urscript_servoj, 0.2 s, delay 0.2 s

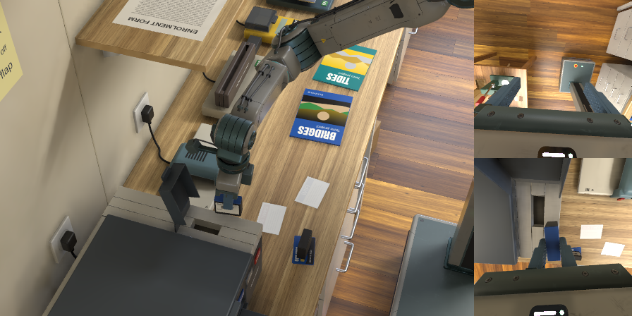R joints 11 56 88 51 -99 79, 493 -624 263, 1 -8 -100, -99 -15 0, 21. L joints -11 147 119 139 -56 19, 450 378 581, 0 0 -100, 0 -100 0, 110. Torso joints 927. Camera 1429 -252 1493, -63 -24 -74, -33 94 -2
servoj([0.1857, 0.9745, 1.5341, 0.8876, -1.7228, 1.3769]) # right
rq_move(206) # right
servoj([-0.1836, 2.5575, 2.0794, 2.4292, -0.9757, 0.3295]) # left
rq_move(0) # left
set_torso([0.927])

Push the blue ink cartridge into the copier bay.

servoj([0.3545, 0.8822, 1.3008, 0.7377, -1.7313, 1.3397]) # right
rq_move(255) # right
servoj([-0.1822, 2.5560, 2.0805, 2.4279, -0.9765, 0.3305]) # left
